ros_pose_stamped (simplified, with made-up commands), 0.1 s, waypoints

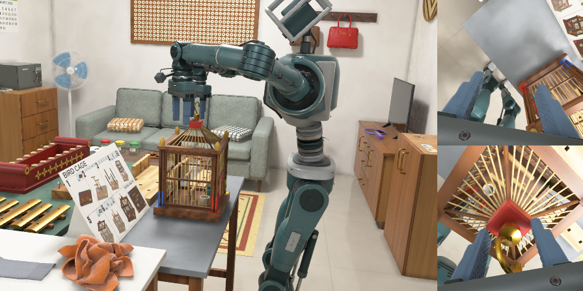R 422 1 389, 0 1 -100, 81 -59 -1, 50. L 399 330 432, 0 0 -100, 64 -76 0, 64. Base. Camera 51 1658 689, 16 -96 -24, -98 -18 5
right_pose: {position: {x: 0.4224, y: 0.0012, z: 0.3888}, orientation: {x: -0.891, y: -0.454, z: -0.003, w: 0.006}}
right_gripper: {position: 0.0500}
left_pose: {position: {x: 0.3988, y: 0.3299, z: 0.4322}, orientation: {x: 0.939, y: 0.343, z: 0.000, w: 0.000}}
left_gripper: {position: 0.0638}
base: {forward: 0.0000, left: 0.0000, turn_left: 0.000}

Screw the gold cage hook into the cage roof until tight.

right_pose: {position: {x: 0.4229, y: 0.0008, z: 0.3890}, orientation: {x: -0.866, y: -0.500, z: -0.002, w: 0.006}}
base: {forward: 0.0001, left: 0.0002, turn_left: -0.001}
